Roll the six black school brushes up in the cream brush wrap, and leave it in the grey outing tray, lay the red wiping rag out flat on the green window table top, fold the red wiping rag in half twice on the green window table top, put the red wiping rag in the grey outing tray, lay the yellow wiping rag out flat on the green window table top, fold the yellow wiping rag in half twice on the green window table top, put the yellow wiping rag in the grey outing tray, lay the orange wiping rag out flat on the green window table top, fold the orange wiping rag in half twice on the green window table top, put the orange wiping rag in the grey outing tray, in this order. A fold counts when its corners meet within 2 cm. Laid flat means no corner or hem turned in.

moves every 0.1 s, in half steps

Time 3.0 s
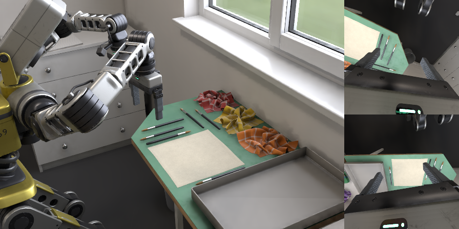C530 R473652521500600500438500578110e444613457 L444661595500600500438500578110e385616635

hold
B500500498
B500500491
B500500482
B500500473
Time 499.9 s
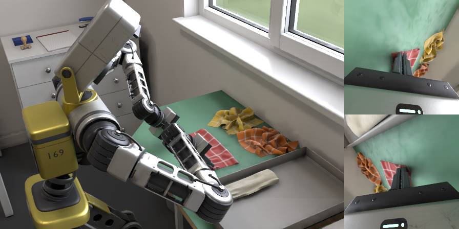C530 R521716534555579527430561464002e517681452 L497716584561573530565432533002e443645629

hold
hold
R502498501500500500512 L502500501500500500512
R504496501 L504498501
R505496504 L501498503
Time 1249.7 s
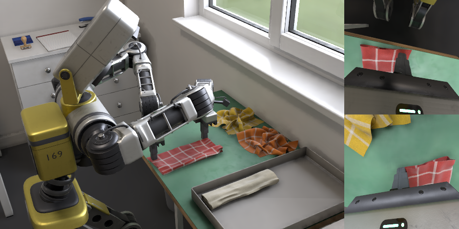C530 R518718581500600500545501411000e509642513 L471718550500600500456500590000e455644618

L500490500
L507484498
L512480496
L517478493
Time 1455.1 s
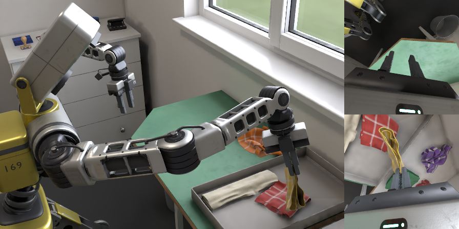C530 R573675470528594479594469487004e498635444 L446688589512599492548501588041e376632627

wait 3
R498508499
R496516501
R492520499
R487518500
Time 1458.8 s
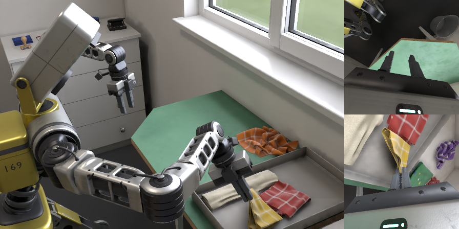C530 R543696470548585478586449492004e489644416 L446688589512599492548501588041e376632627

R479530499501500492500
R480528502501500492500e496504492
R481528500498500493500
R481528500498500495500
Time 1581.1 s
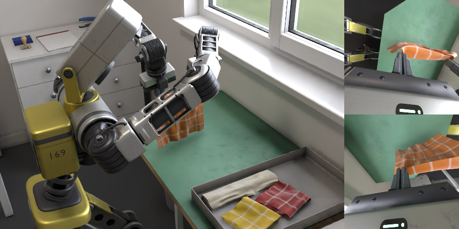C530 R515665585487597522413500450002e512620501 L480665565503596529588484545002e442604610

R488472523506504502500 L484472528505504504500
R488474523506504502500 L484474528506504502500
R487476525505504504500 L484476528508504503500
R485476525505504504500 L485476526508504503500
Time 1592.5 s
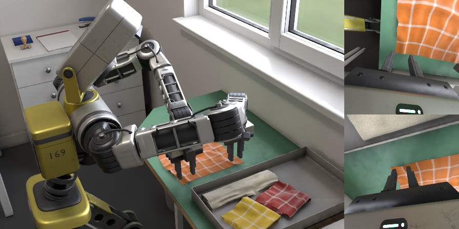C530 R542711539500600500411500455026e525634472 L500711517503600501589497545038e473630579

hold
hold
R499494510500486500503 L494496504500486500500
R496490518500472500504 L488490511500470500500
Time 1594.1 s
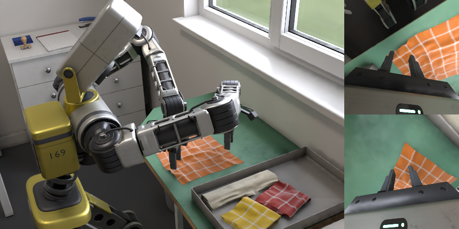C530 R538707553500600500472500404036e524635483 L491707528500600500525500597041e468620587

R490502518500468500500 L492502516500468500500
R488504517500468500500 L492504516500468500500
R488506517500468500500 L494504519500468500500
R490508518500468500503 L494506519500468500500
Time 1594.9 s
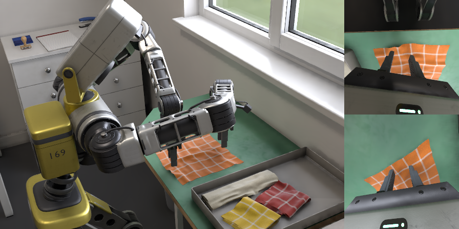C530 R533710560500600499520499402039e523638490 L489709535500600500476500597041e465616591

R486514516500468500500 L495512520500468500500
R486514516502468501500 L495514520500468500500
R484516516502468501500 L497516520500468500500
R485516514500470500500 L498516518500470500500
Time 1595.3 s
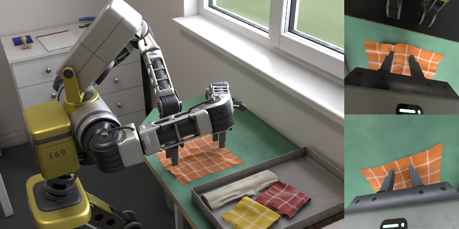C530 R529713563500600500543500410039e522641493 L488713539500600500454500589041e464615592

R490510509501480498500 L498510512500480500500
hold
hold
hold
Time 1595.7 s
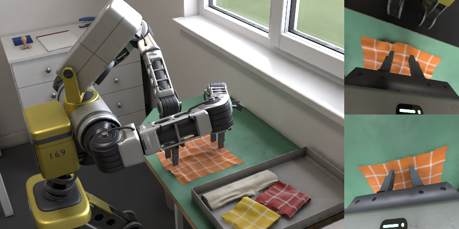C530 R529714564500600500548500412039e522641494 L487714540500600500449500586041e463615593

R500510500 L496510505500498500500
R498518499 L491518508
R498522499 L492520506500498500500
R500518500 L497518501
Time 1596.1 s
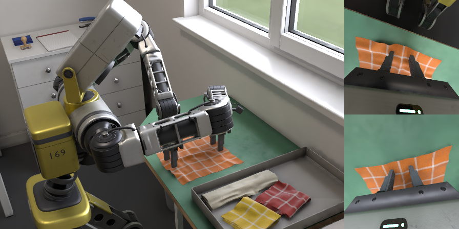C530 R528717564500600500548500412039e522643494 L486717541500600500447500585041e464616593

R502516501 L500516500
R500512500 L500512500e505502491
R500508500 L500506500500500500497
L500506500500500500509
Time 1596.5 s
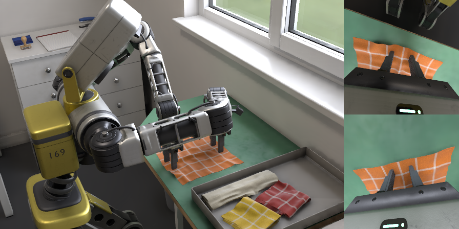C530 R529718564501600501548500412039e522644495 L486718541500600500447500585039e465616591

hold
R500508500499500502495 L500508500500500500494
hold
hold
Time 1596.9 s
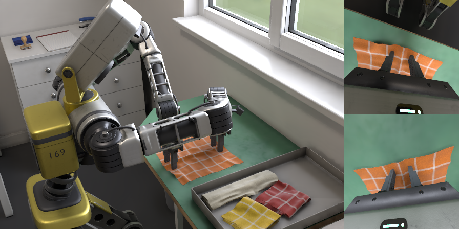C530 R529718564500600500548500412034e522644495 L486718541500600500447500585039e465616591

hold
hold
hold
hold
hold
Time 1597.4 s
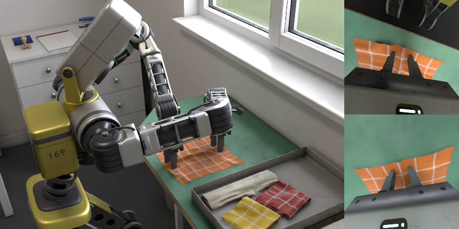C530 R529718564500600500548500412034e522644495 L486718541500600500447500585034e465616591

R498508499500500500494 L499506502500500500494
hold
hold
hold
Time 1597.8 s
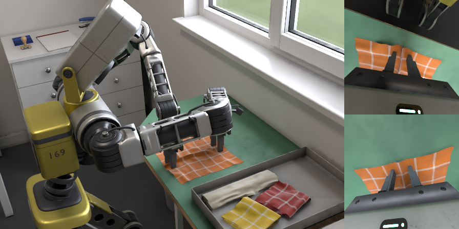C530 R529718564501600501548500412032e522644495 L486718541500600500447500585028e465616591

hold
hold
R501508498499500502494 L500508500499502502495
hold
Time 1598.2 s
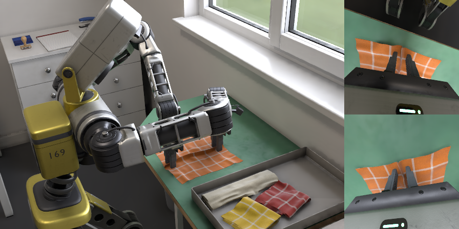C530 R529718564500600501548500412023e522644495 L486718541500600500448500585024e465616591

L499506502500500500500
hold
R501508498497500501494 L499508502500500500494
hold
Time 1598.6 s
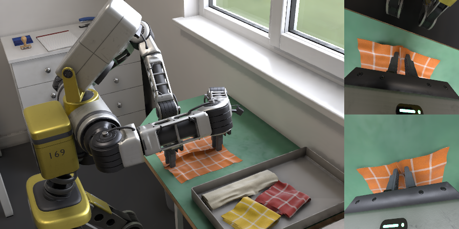C530 R529718564500600500548500412017e522644495 L486718541500600500448500585018e465616592

R498508499500500500500
hold
R499508497499500502495 L500506500500500500494
hold
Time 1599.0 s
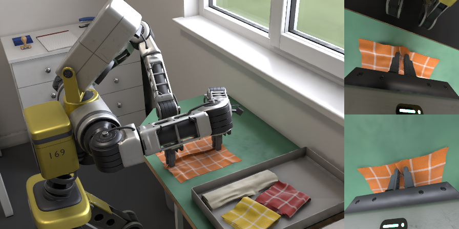C530 R529718564500600500548500412012e522644495 L486718541500600500447500585013e465616592

hold
hold
R501508498500500500494 L500506500500500500494
R501508498500500500494 L500508500500500500494
L500508500500500500495
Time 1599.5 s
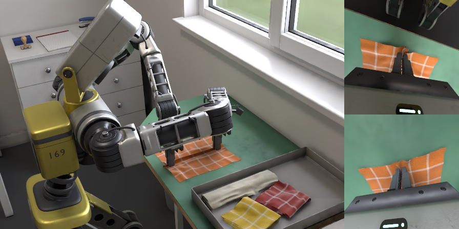C530 R529718564501600501548500412005e522644495 L486718541500600500447500585004e465616592

hold
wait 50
R501502498 L500500500500502500500
R501494498 L500494500
R500486500 L500486500500502500500
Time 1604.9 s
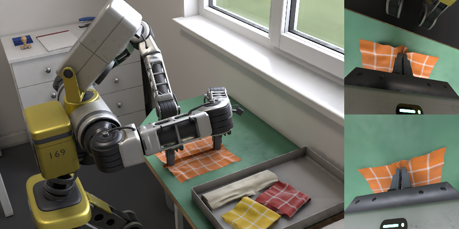C530 R529718564500600500548500412004e522644494 L486718541500600500448500585002e464616592

R500482500 L500480500500502500500
R500480500500500500495 L500480500500502500500
R500478500 L500480500499502502500
R500476500 L500478500499504502500
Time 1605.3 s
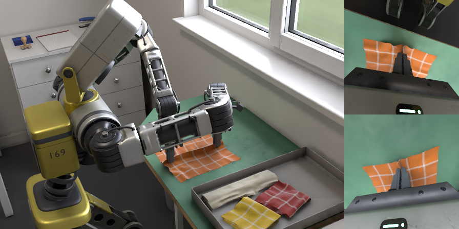C530 R529713564500600500548500412002e522641494 L486713541500600500449500586002e463614593

R500476500 L500476500
R500474500 L498474499
R500472500 L499470497500502500500
R501466498 L501466496
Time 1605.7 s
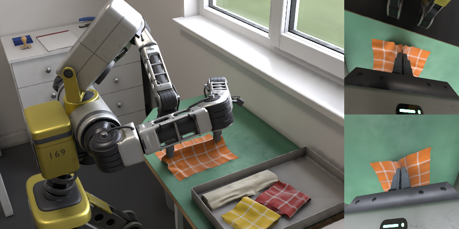C530 R529708564500600500548500412002e522638493 L486708541500600499451500587002e460612595

R503462497 L501464496502502501500e485480499
R504460495 L502462494502502501500
R503460492 L501460492500502500500
R503460492 L501458490
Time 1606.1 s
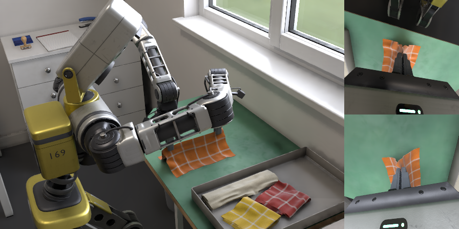C530 R529699563500600500548500412002e522635491 L487699540500600500452500588002e458608595

R503460492e496474492 L501460490
R505462491 L504464489
R505466491 L504466489
R503470491 L505470487
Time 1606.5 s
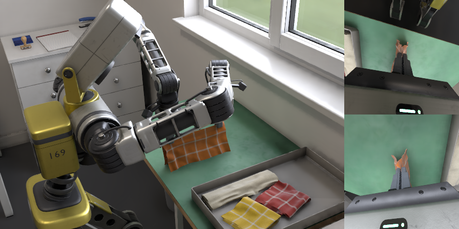C530 R530691561500600500548500412002e521630489 L487691538500600500452500588002e456606595

R506474489 L504474489
R506480487 L505480485
R507484486500498500500 L506482483500498500500
R508484484500496500500 L509484480
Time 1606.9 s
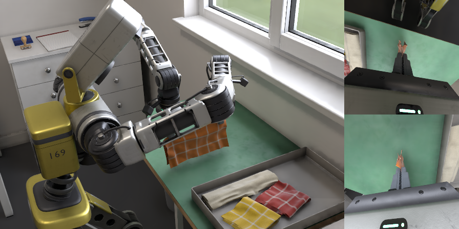C530 R531686558500600500548500412002e521628487 L489686535500600500452500588002e456604593

R509484480 L510484476500498500500e504492476
R510484478500498500500 L512486472499496502500
R510486476500496500500 L512488470
R512490477 L512490470500496500500
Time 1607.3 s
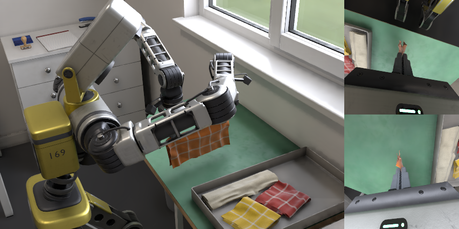C530 R533683554500600500550500414002e522626482 L491683529499600500450500586002e457604588

R512492477500496500500 L514492471
R510494476 L514494471500498500500
R510496478498498499500 L512496472500498500500
R511498480498496499500 L510498476500496500500
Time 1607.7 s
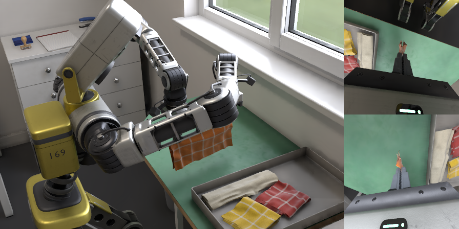C530 R535682549500600500552500415002e522626478 L494682523500600500448499585002e460604582

R508500482 L510500478
R508500482 L510502478498498499500
R508502482500498500500 L510502478498498499500
R508502484 L510502478500498500500
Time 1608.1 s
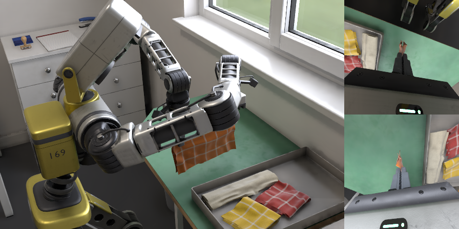C530 R537682545500600500554500416002e523626474 L496682519500600500446500584002e461606578

R508504484500498500500 L509504480500498500500
R508506484500496500500 L509506480500498500500e503502478
R507508486 L508506484500498500500
R505504491 L504504489
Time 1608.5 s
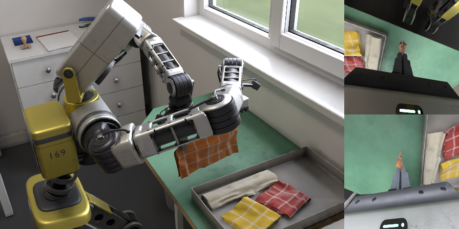C530 R538683541500600500555500417002e523627471 L498683514500600500445500584002e463607573

L501502496
hold
hold
hold
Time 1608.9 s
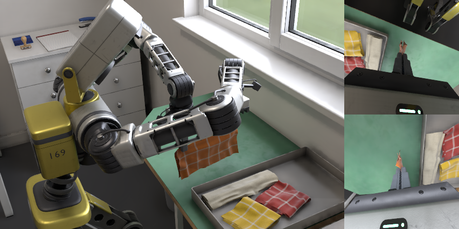C530 R539683541500600499555500417002e523627471 L498683514500600500445500583002e463607573

hold
hold
hold
hold
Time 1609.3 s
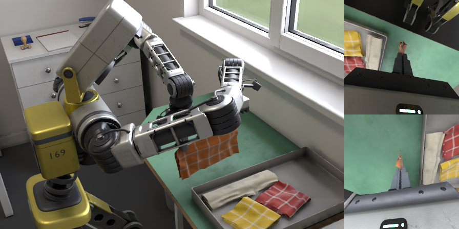C530 R539683541500600499555500417002e523627471 L498683514500600500445500583002e463607573

hold
hold
hold
hold
